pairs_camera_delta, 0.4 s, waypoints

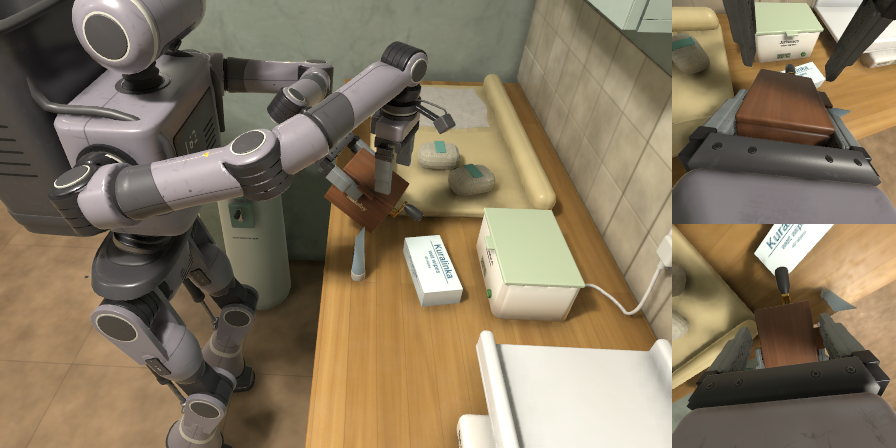R 109 -98 918, 0 76 65, -46 57 -68, 94. L 61 -90 958, 75 66 6, -46 58 -68, 93. Camera 708, 0 -76 -65

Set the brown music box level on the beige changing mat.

R: position x=-17 y=-18 z=-56 rotation rx=+5.6 ry=+2.0 rz=-2.3 | L: position x=-1 y=-1 z=-1 rotation rx=-0.1 ry=+0.2 rz=-0.2 grip=-39
